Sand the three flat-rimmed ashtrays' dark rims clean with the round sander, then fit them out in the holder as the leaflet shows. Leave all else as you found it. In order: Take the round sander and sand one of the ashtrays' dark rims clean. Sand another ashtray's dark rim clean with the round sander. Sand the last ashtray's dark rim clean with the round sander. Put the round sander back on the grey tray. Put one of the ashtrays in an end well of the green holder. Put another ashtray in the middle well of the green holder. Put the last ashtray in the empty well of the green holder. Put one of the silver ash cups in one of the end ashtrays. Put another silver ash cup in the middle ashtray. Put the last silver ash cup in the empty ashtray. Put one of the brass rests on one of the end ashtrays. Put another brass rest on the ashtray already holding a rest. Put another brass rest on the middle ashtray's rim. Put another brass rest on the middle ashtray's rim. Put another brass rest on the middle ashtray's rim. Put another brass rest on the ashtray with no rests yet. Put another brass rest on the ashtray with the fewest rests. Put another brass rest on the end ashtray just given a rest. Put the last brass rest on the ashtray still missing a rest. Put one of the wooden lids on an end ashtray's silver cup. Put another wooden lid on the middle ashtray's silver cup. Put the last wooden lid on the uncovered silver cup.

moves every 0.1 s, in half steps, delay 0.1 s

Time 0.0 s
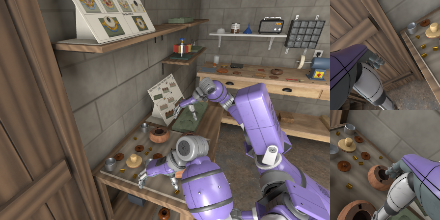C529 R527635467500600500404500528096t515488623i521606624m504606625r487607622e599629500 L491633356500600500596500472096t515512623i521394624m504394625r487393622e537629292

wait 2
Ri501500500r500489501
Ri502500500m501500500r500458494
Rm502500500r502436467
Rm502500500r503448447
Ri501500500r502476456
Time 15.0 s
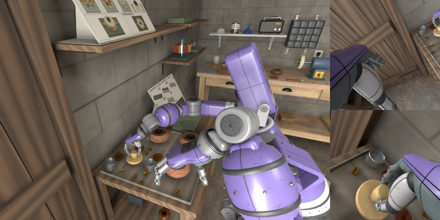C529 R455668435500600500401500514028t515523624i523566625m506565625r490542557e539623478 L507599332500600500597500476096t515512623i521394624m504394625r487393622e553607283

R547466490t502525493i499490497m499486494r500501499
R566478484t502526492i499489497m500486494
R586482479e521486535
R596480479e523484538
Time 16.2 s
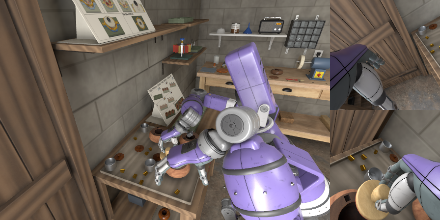C529 R501657425499600500401499515027t515523624i524566625m506565625r490543556e548616493 L508598332500600500597500476096t515512623i521394624m504394625r487393622e553607283

R503516497500500497500
hold
hold
R500500500
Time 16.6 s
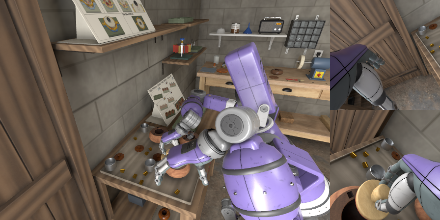C529 R502660424500600500401500515027t515523624i524566625m506565625r490543556e548618493 L508598332500600500597500476096t515512623i521394624m504394625r487393622e553607283

hold
R499500493
R497502457
R502506418
R535508410
R570508432
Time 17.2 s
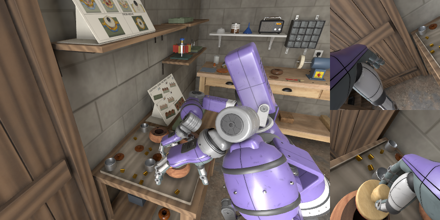C529 R501661419500600500401500515027t515523624i524566625m506565625r490543556e543618486 L508598332500600500597500476096t515512623i521394624m504394625r487393622e553607283

R593508484
R593508532
R564508574
R521508596
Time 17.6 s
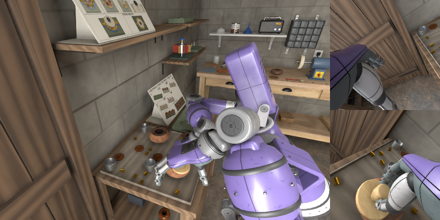C529 R518661410499600500401499515027t516524624i524566625m506565625r490543556e541620482 L508598331500600500597500476096t515512623i521394624m504394625r487393622e553607283

R472508592
R432508568
R407508524
R406508476
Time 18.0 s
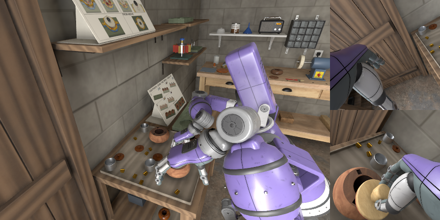C529 R515661427500600500401500515028t516523624i524566625m506564625r490543556e552622498 L508598332500600500597500476096t515512623i521394624m504394625r487393622e553607283

R437508433
R478508410
R530508414
R572508433
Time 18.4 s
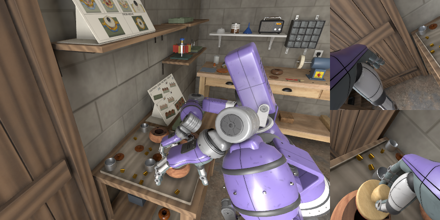C529 R501661419501600500401501515027t515523624i524566625m506564625r490543556e543622486 L507598332500600500597500476096t515512623i521394624m504394625r487393622e553607283

R593508481
R593508529
R564508574
R523508598
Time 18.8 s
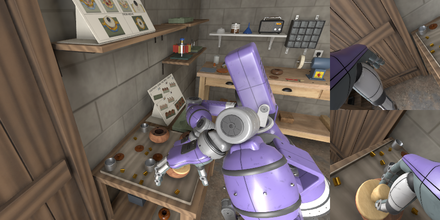C529 R518661410499600500401499515027t515523624i524566625m506565625r490543556e541624482 L508599331500600500597500476096t515512623i521394624m504394625r487393622e553607283

R472508592
R432508568
R408508523
R405508478
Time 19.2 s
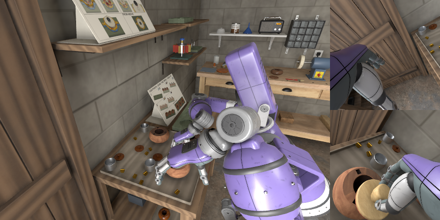C529 R517661426500600500401500514027t516523624i524566625m506564625r490543556e552625497 L508598332500600500597500476096t515512623i521394624m504394625r487393622e553607283

R434508432
R478506410
R529506410
R572508433
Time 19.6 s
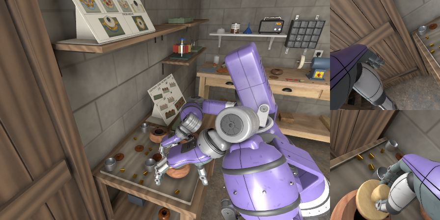C529 R502661416501600500401501515027t515523624i524566625m506564625r490543556e543626485 L507598332500600500597500476096t515512623i521394624m504394625r487393622e553607283

R593508481
R593508529
R564508574
R523508598
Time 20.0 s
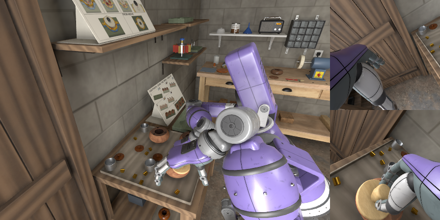C529 R518661410499600500401499515027t515523624i524566625m506565625r490543556e541628481 L508599331500600500597500476096t515512623i521394624m504394625r487393622e553607283

R471508593
R432508568
R408508523
R406508476m499488495
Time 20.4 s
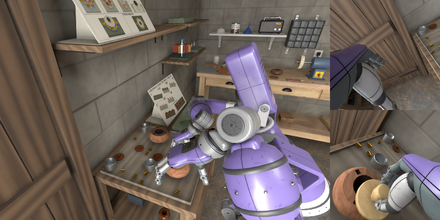C529 R515661427500600500401500514027t516523624i524566625m506564625r490543556e552629497 L508598332500600500597500476096t515512623i521394624m504394625r487393622e553607283

R434508432
R477508408
R529508410
R572508433
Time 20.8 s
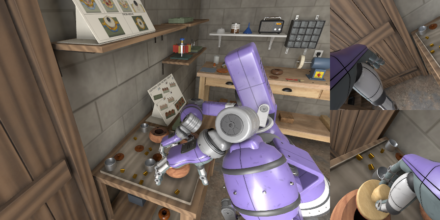C529 R502661419501600500401501515027t515523624i524566625m505564625r490543556e543629484 L507598332500600500597500476096t515512623i521394624m504394625r487393622e553607283

R593508484
R593508529
R562508573
R523508598
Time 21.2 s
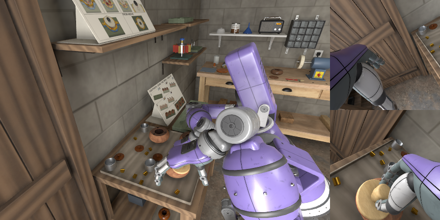C529 R515661409499600500401499515027t515523624i524566625m505565625r490543556e541631480 L508599331500600500597500476096t515512623i521394624m504394625r487393622e553607283

R471508593
R431508570
R410508522
R407508483
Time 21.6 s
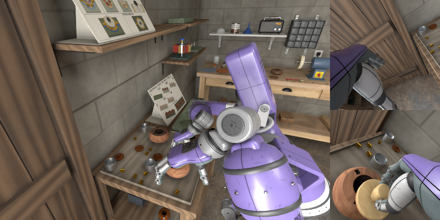C529 R514661427500600500401500514027t516523624i524566625m505564625r490543556e552632496 L508598332500600500597500476096t515512623i521394624m504394625r487393622e553607283

R436508477
hold
hold
hold
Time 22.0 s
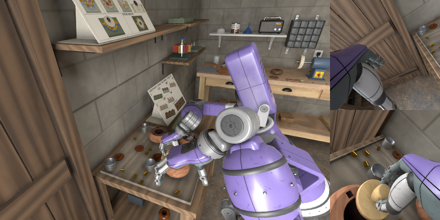C529 R502661424501600500401501515027t514523624i524566625m505564625r490543556e548632491 L508599331500600500597500476096t515512623i521394624m504394625r487393622e553607283

R497508494
R492508458
R497508422
R533508414
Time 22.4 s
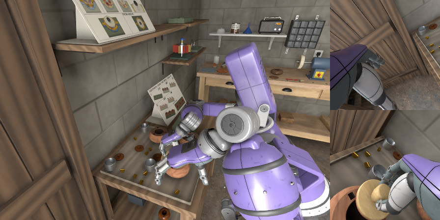C529 R502661423500600500401500515027t514523624i524566625m505564625r490543556e546632488 L508598332500600500597500476096t515512623i521394624m504394625r487393622e553607283

R570508432
R593508481
R593508529
R561508574t504525492i497488496
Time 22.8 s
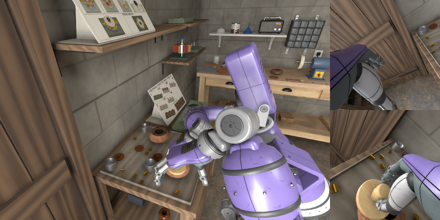C529 R510661408500600500401500515027t514524624i524566625m505565625r490543556e540634477 L507599331500600500597500476096t515512623i521394624m504394625r487393622e553607283

R523508598
R472508595
R431508570
R407508522t500525492m501489496
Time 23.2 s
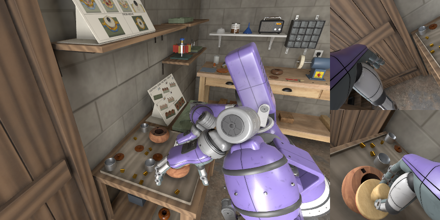C529 R518661424500600499401500514027t517523624i523567625m505564625r490543556e550636493 L508598332500600500597500476096t515512623i521394624m504394625r487393622e553607283

R406508476
R437508433
R478508410
R531508411
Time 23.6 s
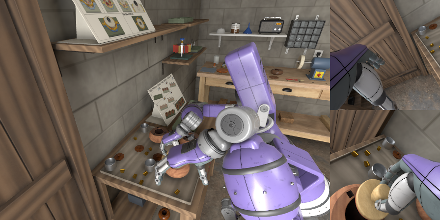C529 R502662421501600500401501515027t516523624i523566625m506564625r490543556e546635487 L508598332500600500597500476096t515512623i521394624m504394625r487393622e553607283

R572508436
R594508483
R593508529t500525493i499488497m500487496
R562508573
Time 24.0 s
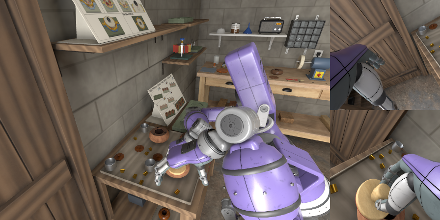C529 R510661408500600500401500515027t516524624i523567625m506565625r490543556e541637476 L507599331500600500597500476096t515512623i521394624m504394625r487393622e553607283

R521508596
R471508593
R431508570
R407508524
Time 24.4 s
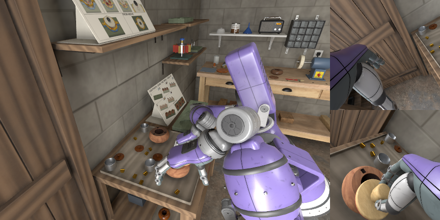C529 R518661424500600499401500514027t516523624i524566625m506564625r490543556e550638492 L508598332500600500597500476096t515512623i521394624m504394625r487393622e553607283

R406508485
R439508477
R477508489
hold
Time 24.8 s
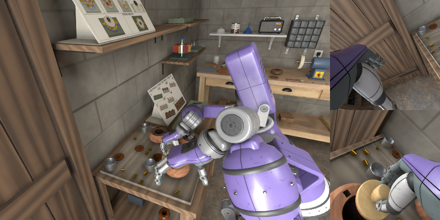C529 R503661425501600500401501515027t514522624i524565625m506564626r490543556e548637490 L508598332500600500597500476096t515512623i521394624m504394625r487393622e553607283

R499508501t504527492i498490497
R499506501
R499494501e500488503
R501480504500498500500e501472510
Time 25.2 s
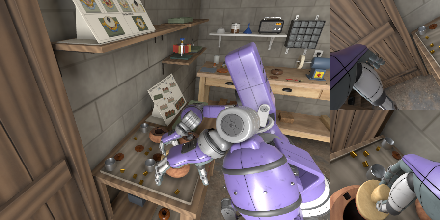C529 R502661424500600500401500515027t513523624i524565625m506564626r490543556e548637489 L508598332500600500597500476096t515512623i521394624m504394625r487393622e553607283

R504476510500494500500e507466523
R510480518500488500500e516472534
R518482532500478500500e534482550
R526482544500468500500
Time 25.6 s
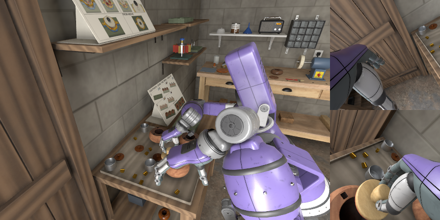C529 R502658426500600500401500510027t514523624i524566625m506564626r490543556e549631493 L508599332500600500597500476096t515512623i521394624m504394625r487393622e553607283

R528486550500464500500
R530488551500464500500
R530492551499464499500t504526492m499487494
R531494550499464499500e571508549
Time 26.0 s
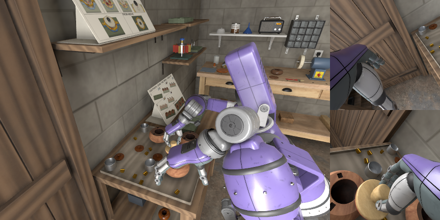C529 R508655436500600501401500486027t514523624i524566625m506564626r490543556e561630506 L508598332500600500597500476096t515512623i521394624m504394625r487393622e553607283

R530496551500462500500
R528498550500462500500
R528502550499464499500
R530504548499464499500
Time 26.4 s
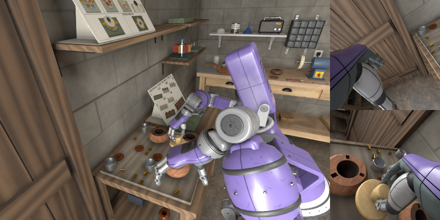C529 R514654445500600500407500462027t516523624i524566625m505564626r490543556e576631515 L508598332500600500597500476096t515512623i521394624m504394625r487393622e553607283

R531506550500464500500
R528508550500464500500
R530512551500462500500
R528514547500464500500
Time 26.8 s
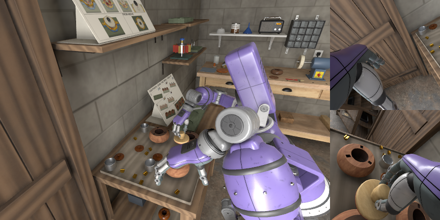C529 R520655456500600500420500440027t516523624i524566625m505564626r490543556e591630521 L508598332500600500597500476096t515512623i521394624m504394625r487393622e553607283

R522514537500474500500
R511514522500484500500
R505516512
R503518503501496499500
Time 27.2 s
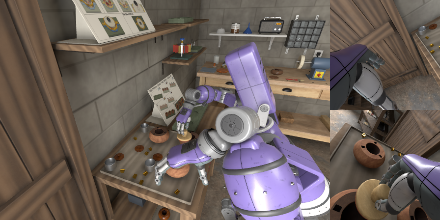C529 R525658465500600500436499423027t516523624i524566625m505564626r490543556e599629523 L508598332500600500597500476096t515512623i521394624m504394625r487393622e553607283

R501512501
hold
hold
hold
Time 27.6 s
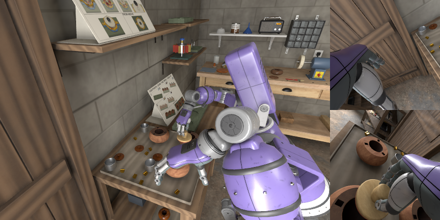C529 R526660465500600500438500422027t516523624i524566625m505564626r490543556e600630523 L508598332500600500597500476096t515512623i521394624m504394625r487393622e553607283

R519502486
R555504462
R584506468
R596506506
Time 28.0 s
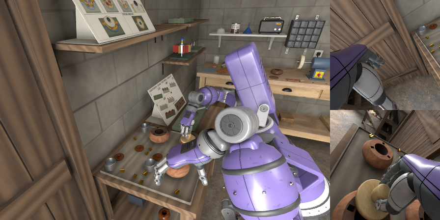C529 R533661461500600500438500422027t516523624i524566625m505564626r490543556e603629523 L507599332500600500597500476096t515512623i521394624m504394625r487393622e553607283

R576506550t501526493
R546508585
R496508595
R448508586
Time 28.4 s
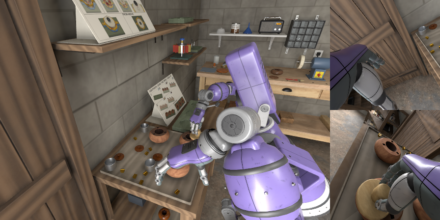C529 R546661472499600500438500422027t516524624i524567625m505564625r490543556e625616523 L508598331500600500597500476096t515512623i521394624m504394625r487393622e553607283

R415508549
R401508503
R418508453
R451506415
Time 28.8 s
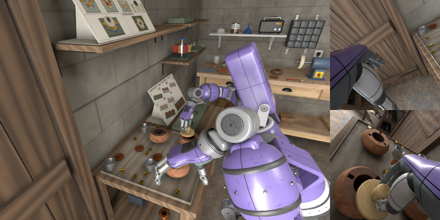C529 R530661478500600500438500422027t515523624i524566625m505564625r490543556e613624524 L508598332500600500597500476096t515512623i521394624m504394625r487393622e553607283

R503506407
R550506415
R583506455
R598506504
